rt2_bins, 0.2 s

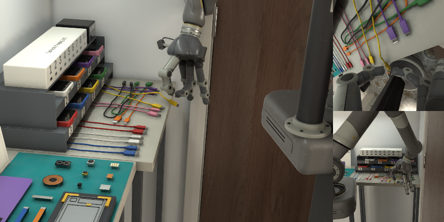R 427 332 871, -34 28 -90, 57 -70 -43, 16, tips 0 -21 157, 30 125 157, 0 18 160, -30 124 157. Base. Camera -944 607 1415, 90 -17 -39, -17 -99 4

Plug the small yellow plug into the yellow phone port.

0 128 128 138 111 117 142 229 128 128 128 128 128 128 128 128 128 128 128 128 128 128 128
